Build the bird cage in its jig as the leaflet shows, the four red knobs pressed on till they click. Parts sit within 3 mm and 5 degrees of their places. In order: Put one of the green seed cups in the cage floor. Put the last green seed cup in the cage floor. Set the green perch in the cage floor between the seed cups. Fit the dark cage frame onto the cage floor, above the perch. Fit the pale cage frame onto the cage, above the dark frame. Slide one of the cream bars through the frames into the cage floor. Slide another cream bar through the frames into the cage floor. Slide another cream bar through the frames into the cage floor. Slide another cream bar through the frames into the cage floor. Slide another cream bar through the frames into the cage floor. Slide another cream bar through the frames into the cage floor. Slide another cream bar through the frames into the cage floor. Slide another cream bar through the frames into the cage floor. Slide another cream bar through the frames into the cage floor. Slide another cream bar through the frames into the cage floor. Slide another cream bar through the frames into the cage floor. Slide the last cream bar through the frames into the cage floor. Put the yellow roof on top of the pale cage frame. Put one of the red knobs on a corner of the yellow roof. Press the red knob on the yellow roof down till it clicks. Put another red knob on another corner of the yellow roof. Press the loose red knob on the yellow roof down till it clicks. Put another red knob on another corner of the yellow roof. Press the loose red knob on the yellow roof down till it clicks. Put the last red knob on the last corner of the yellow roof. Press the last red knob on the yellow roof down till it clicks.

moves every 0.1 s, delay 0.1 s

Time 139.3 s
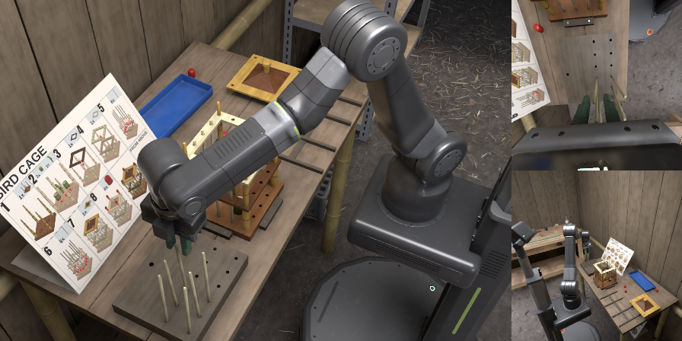C548 R465730403500600500589500455024e542628431

hold
hold
R501498500
R501494500
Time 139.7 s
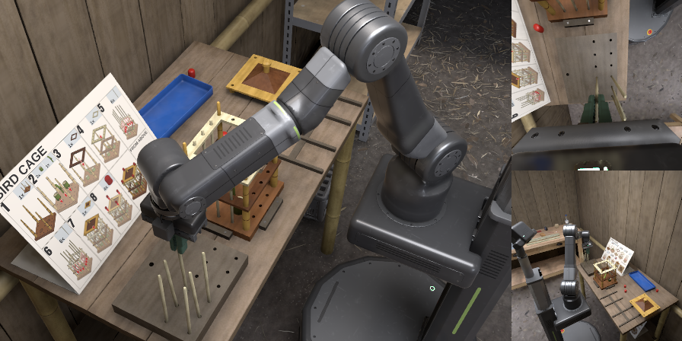C548 R465730403500600500589500455005e542628431

R501488500
R501480501
R501472501
R502463501
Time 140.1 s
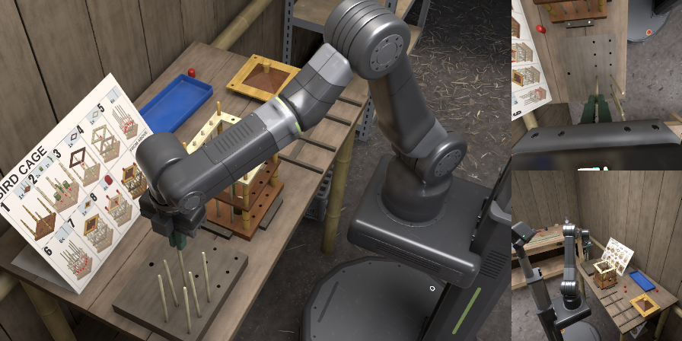C548 R465725403500600500589500455005e544627431

R502457502
R504451505
R507449510
R512450516
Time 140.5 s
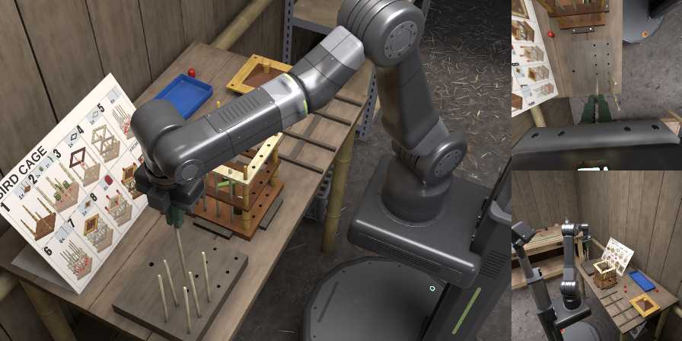C548 R465707404500600500589500455005e549623435

R516454522
R520460528
R523465533
R526471537
